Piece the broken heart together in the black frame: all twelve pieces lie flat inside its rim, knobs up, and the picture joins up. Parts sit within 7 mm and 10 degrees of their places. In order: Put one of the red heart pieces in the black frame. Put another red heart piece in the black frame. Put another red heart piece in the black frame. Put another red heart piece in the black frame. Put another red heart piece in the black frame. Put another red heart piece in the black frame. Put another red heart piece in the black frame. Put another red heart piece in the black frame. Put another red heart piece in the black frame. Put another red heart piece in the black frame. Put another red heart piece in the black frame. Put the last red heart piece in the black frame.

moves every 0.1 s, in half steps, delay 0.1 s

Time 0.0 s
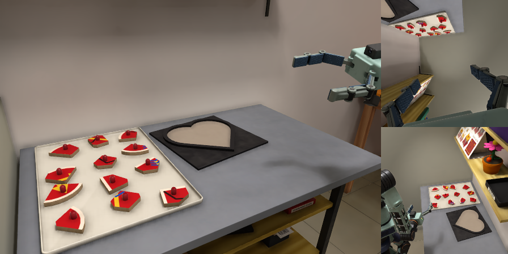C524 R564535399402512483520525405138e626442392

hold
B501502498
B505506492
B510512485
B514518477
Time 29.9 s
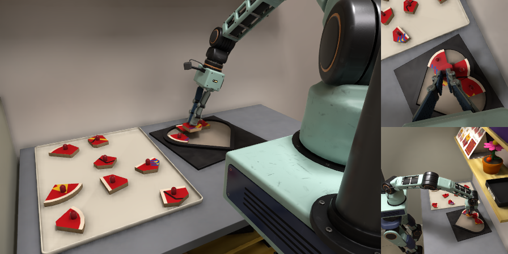C524 R503592475469594489464499593013e564478422

R501512498
R502520497500500497500
R502526497
R503524500
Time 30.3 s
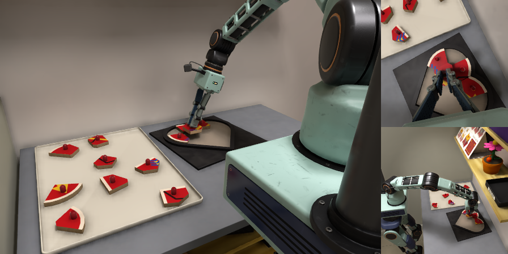C524 R504595475470595488464500593013e563480423

R502520501
R497516500
R496512502
R496508502
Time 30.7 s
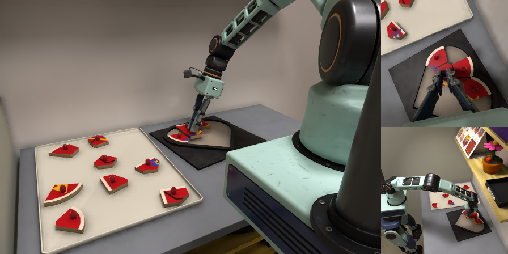C524 R504599475470595488464500593013e563482424

hold
R499502502500500500512
R500500500
hold
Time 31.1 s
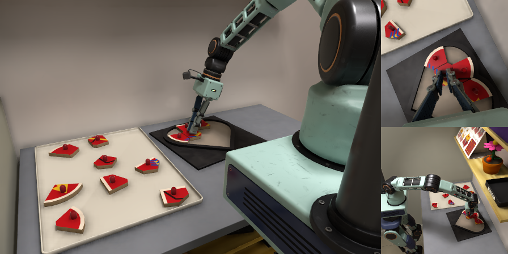C524 R503600475470595488464500593024e562483424

hold
R500498500500500500508
R500488500
R497476498
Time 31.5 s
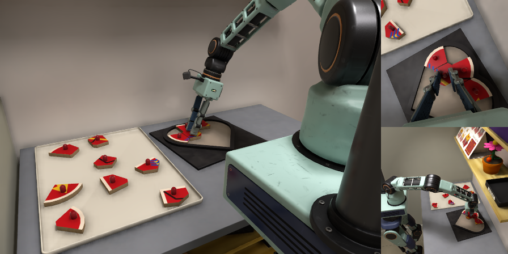C524 R503599475470595488464500593033e563482424

R486462482500494500500
R475456460500488500500
R456458433500482500500
R443464413499478502500
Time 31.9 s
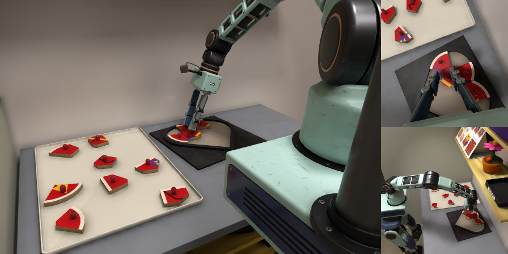C524 R499591469471595487458500591033e561473420

R436472403499476502500
R437478398500474500500
R435482397498474499500
R434486399497474500500
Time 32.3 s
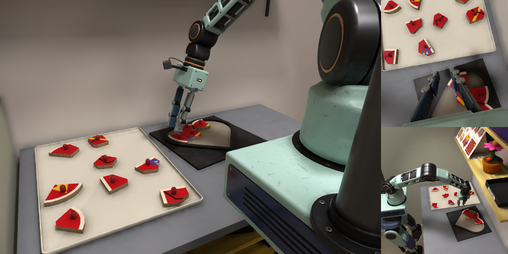C524 R484585445474595481440500580033e555464416

R436490400499472502500
R435490397499472502500
R434492396499474502500
R434494399499474502500
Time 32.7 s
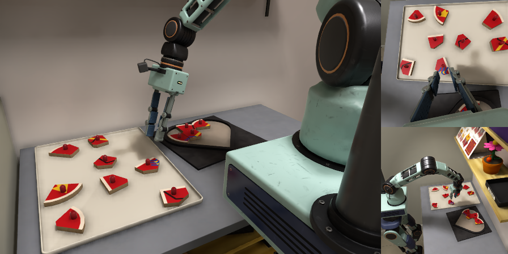C524 R471583425478595476427500568033e545460412

R435498397498474499500
R437500398498474499500
R434502396499474502500
R435504397499474502500
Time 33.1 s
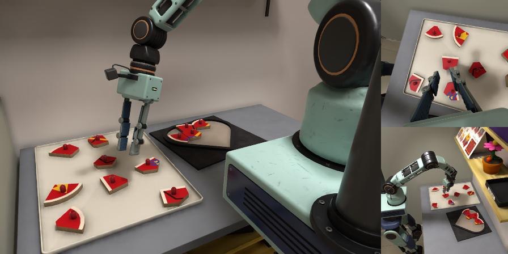C524 R455583400483594472414500550033e531460409

R437510398499474502500
R436514400499474502500
R439520405499476502500
R448526414499480502500
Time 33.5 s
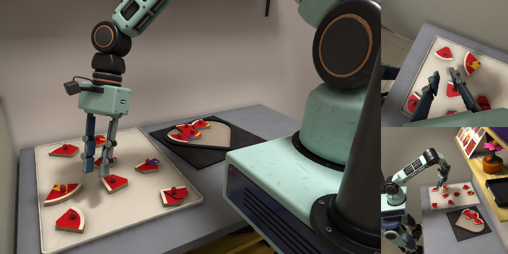C524 R441586378489594468405500532033e515464404

R462530441499486502500
R480530467500492500500
R491520488
hold
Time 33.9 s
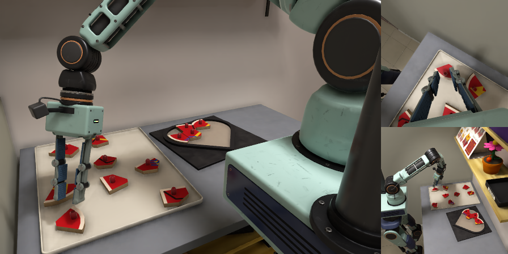C524 R436592369492594467403500525033e506469402

R500500500
hold
R500502500
R503514500
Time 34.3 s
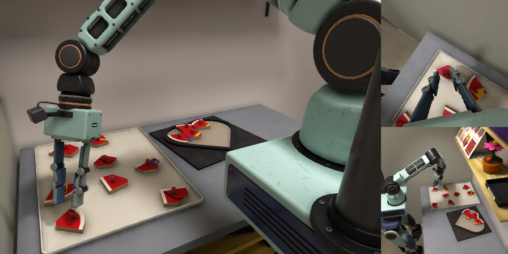C524 R435592369491594467403500526033e506469402

R506530502500500503500
R504538501
R503536502500500500492
R500524500
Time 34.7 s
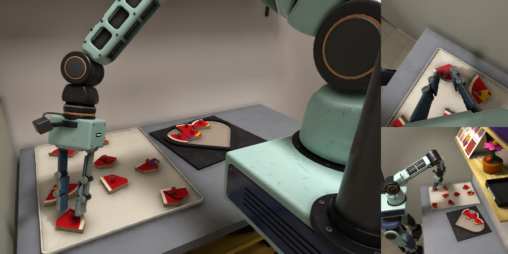C524 R436600370491594467403499525028e505473404

R500514500500500500475
hold
hold
hold
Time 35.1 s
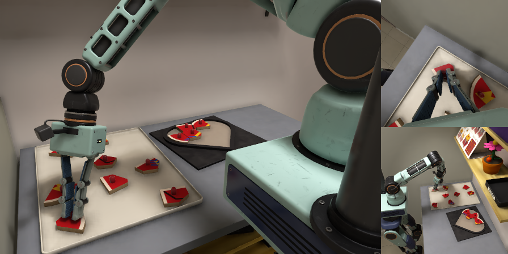C524 R436601370491594467403499525013e504474404

R500498500
R500488500
R500476503500502500500
R508462516500514500500
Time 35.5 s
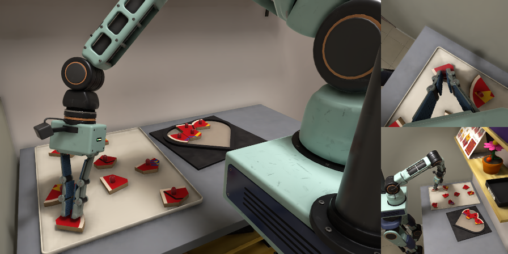C524 R436599370490594468403499526013e505473404

R515454529500530500500
R523456546500548500500
R529466558498560499500
R530474563497564500500
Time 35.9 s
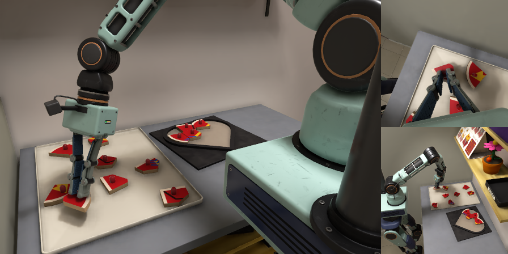C524 R442589381478594474421499561013e515461402

R530480563498566499500
R530484563498566499500
R530488563501566498500
R531490564501566498500
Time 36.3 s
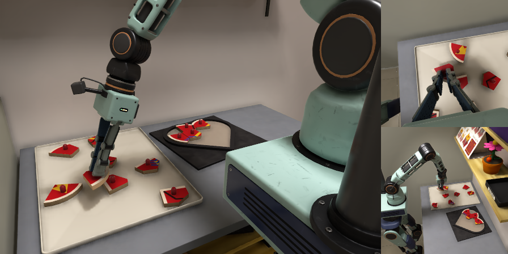C524 R448586395467594487461499592013e522451398

R528490562500566500500
R530492563500568500500
R530494563500566497500
R528494562500566497500
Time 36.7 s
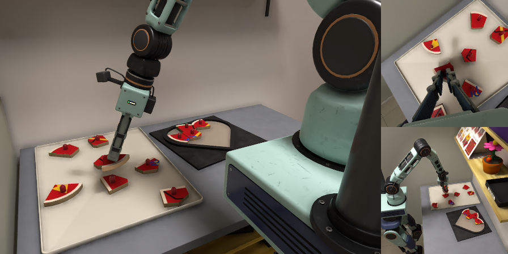C524 R455584408465594504510500599013e523445391

R528496562501566498500
R528496562501566498500
R528496562501566498500
R527498564501566498500
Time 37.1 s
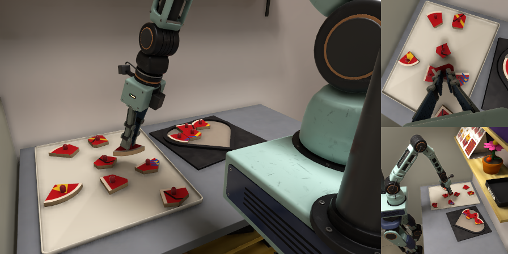C524 R461582422471593520557500582013e516442382

R527500564501566498500
R527502564501566498500
R527502564501568498500
R527502564501568498500
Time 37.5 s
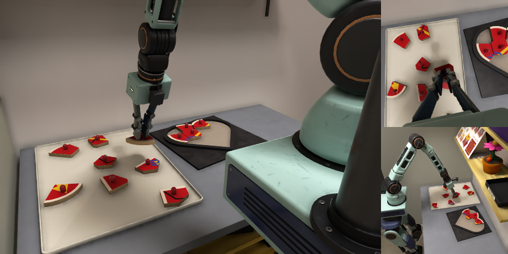C524 R466582436484594531590501544013e504444373

R527502564501568498500
R526504565501566498500
R526504565501566498500
R527506566501566498500
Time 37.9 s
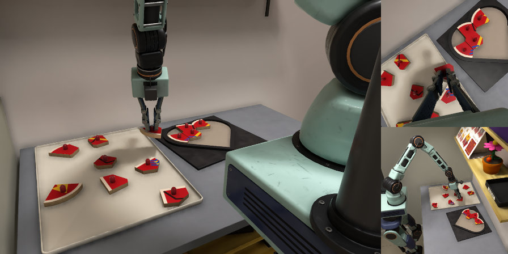C524 R471583450501594535600501495013e490455366

R527508566501566498500
R527510566501568498500
R527510566503566500500
R529512568503566500500
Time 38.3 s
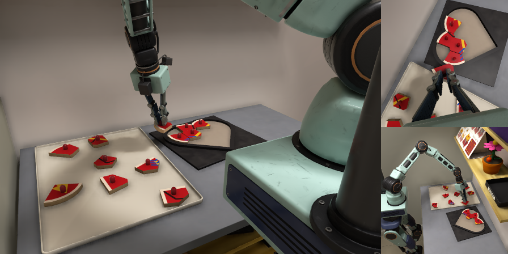C524 R477584464519594530585500447013e479472369

R527516566502566501500
R526522565502564501500
R524526561500558500500
R517528543500544503500
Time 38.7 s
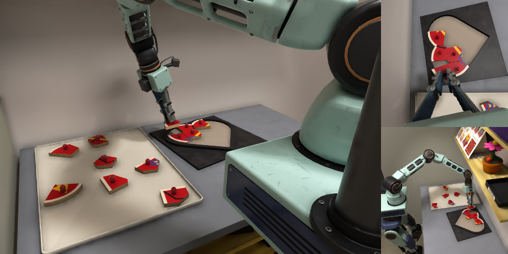C524 R482588476529594520556500417013e479491383

R511528529502528501500
R505518514502512501500
hold
hold
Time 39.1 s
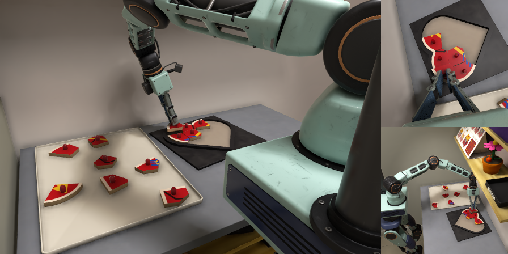C524 R483592480531594516545500411013e481497389

R498498499500500500500
hold
hold
R500506500
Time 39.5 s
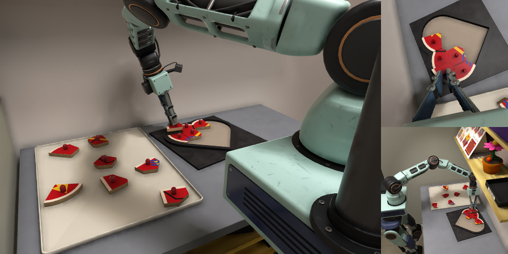C524 R483592480531594516545500411013e481497389

R500512500
R500518500
R500520500
R504514498
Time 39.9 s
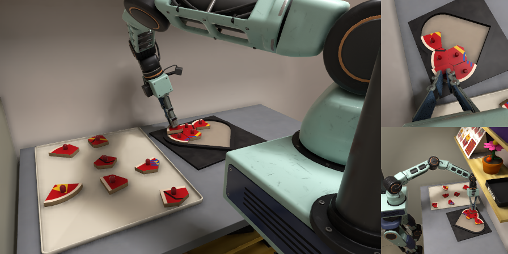C524 R483596480531594516545500411013e481499390

R507506498
R506506499
R503510500
R500512500
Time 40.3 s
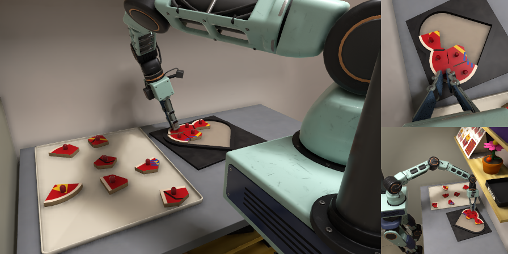C524 R484598480531594516545500411013e481500390

R497508500
hold
R499504502500500500512
hold
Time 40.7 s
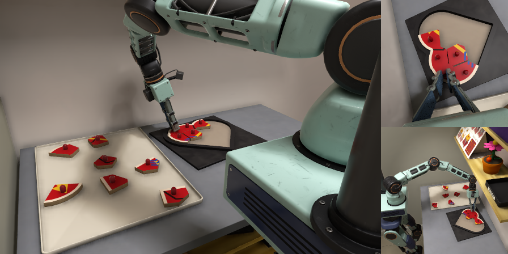C524 R484598480531594516545500411017e481500390

hold
hold
R500502500500500500508
R500492500
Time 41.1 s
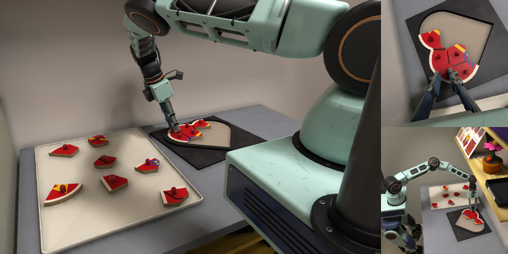C524 R484598480531594516545500411030e481500390

R496478499500498500500
R484460495500492500500
R465450490500484500500
R435452483500470500500e481472463
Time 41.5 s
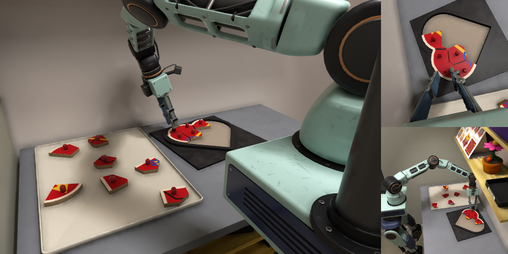C524 R480591479530594518551501414033e480495387

R411458474500458500500
R395470469501452498500
R390480469501450498500
R389490470500450500500
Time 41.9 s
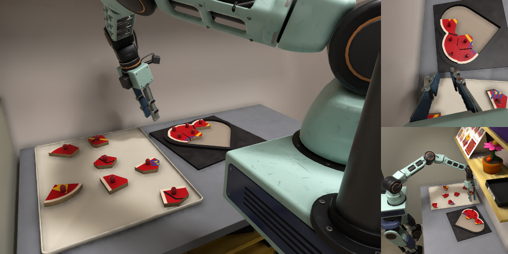C524 R456583472521593529580500440033e476490377

R388496469500450500500
R389504470500450500500
R388514469500448500500
R400526473502454501500
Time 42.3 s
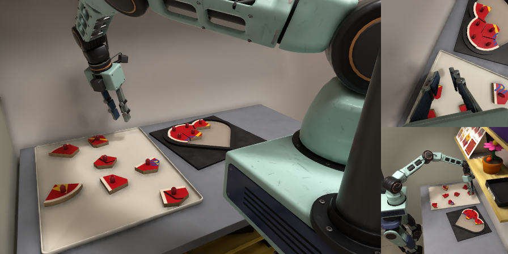C524 R434584466511593535595500470033e473492373

R414536477500460503500
R444540484499472502500e496534499
R472534494500486503500
R490522497
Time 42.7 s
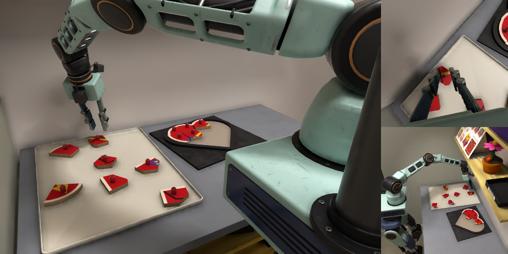C524 R421592462503593537600500491033e472499373

hold
R502500501500500500500
hold
R500502500
R498510499
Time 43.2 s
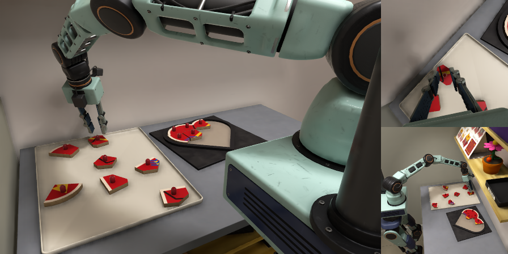C524 R421593462503593537600500491033e472500373

R497520498
R497524500
R500524500500500500492
R500518500
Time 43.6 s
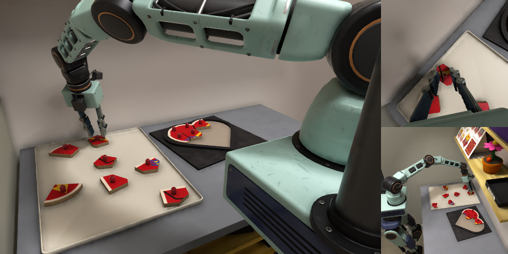C524 R420598462503593537600500491032e472503374

R498508499500500500475
hold
hold
hold
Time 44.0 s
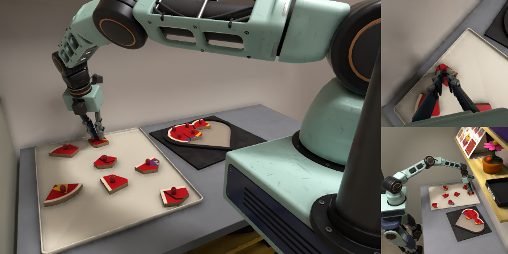C524 R420599462503593537600500491013e472504374

hold
R500490500
R504476501
R518456503500492500500
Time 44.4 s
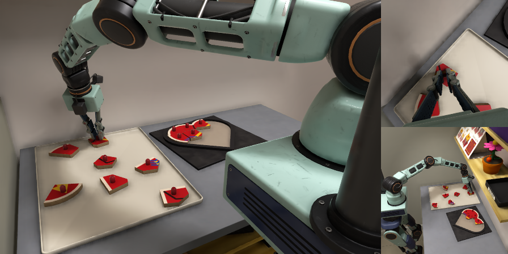C524 R421596462503593537600500491013e472502373

R537444508500484500500
R571446517499474502500
R598454523498464499500
R614464525498458499500
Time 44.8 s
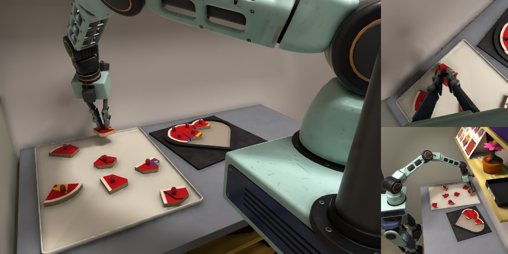C524 R435586466495593537599501510013e477480373

R617474522498458499500
R618484523498456499500
R619488526498454499500
R619492529498454499500e619444579
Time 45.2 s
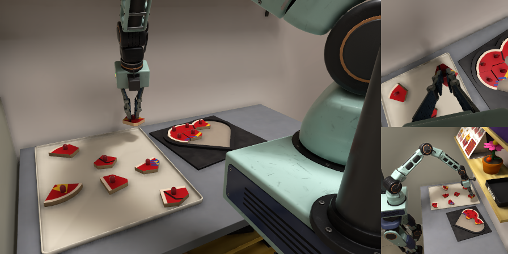C524 R461582471484593534591500542013e498460387

R616494526498456499500e625460574
R618500528498454499500e635474574
R619502529499454502500e637488568
R619508529499456502500
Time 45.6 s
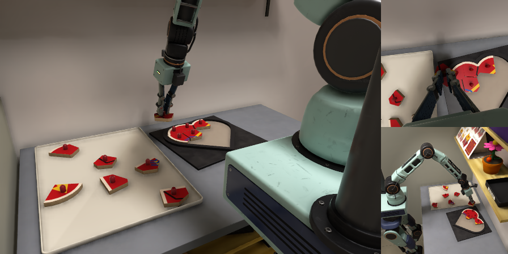C524 R487582477475593526572500570013e525454402

R616514529500456500500
R612524528500458500500
R600532527500462500500
R571538519502474501500
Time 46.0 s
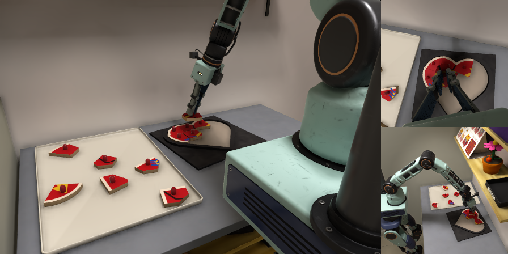C524 R511587483469593517547500589013e549459412

R538536509502486501500
R516522502
hold
hold
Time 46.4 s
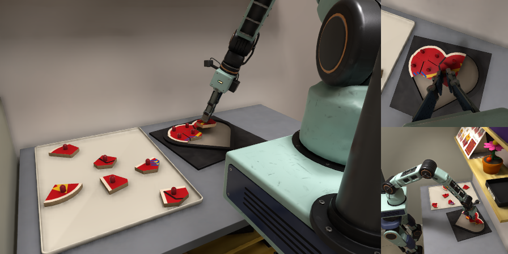C524 R516591484467593515541499591013e555464415

R500500500
R500502500
R500510500498498499500
R501518498500498497500
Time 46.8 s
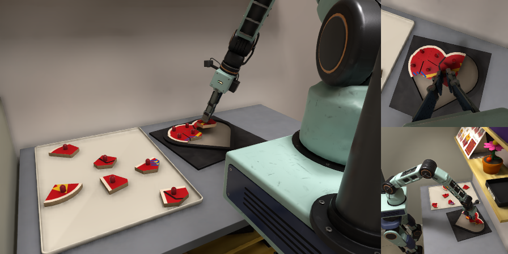C524 R516592484468593515540499592013e554464416

R501522498
R500522500
R499520502
R497518500
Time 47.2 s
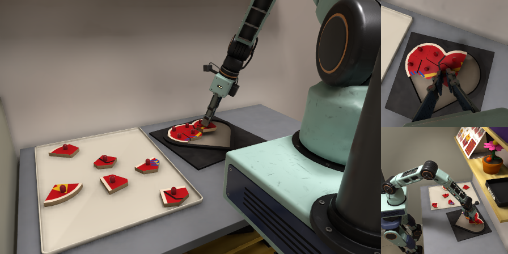C524 R516597484468594515540499592013e554467418

R494512501
R494508501
R496504502
R499502502500500500511
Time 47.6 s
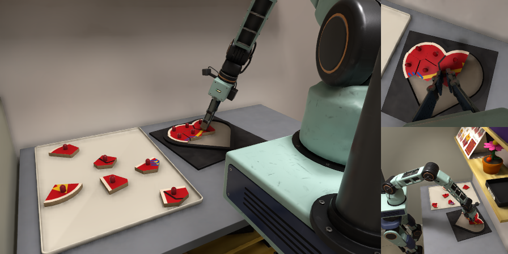C524 R515599484468594515540499592013e554469418

hold
hold
hold
R500498500500500500509
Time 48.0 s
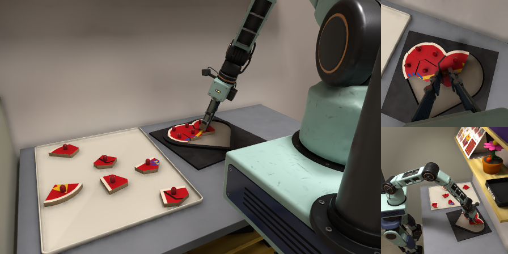C524 R515599485468594515540499592024e553469418

R500488500
R498476496500498500500
R482462481500488500500
R462454463500478500500
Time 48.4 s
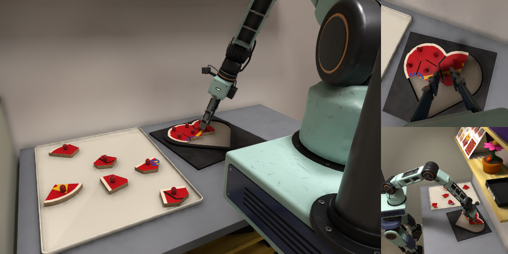C524 R514596484468594514539499592033e553465416

R438458440500464500500e478464476
R419466422500452500500e471468478
R409474412500446500500
R412480414498448499500
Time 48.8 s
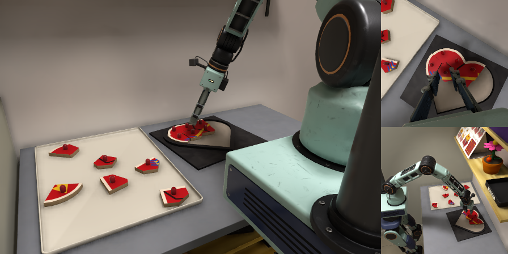C524 R500587470465594505510498600033e548458411

R412484412497446500500
R409486412499446502500
R410492410499446502500
R412494412498448499500
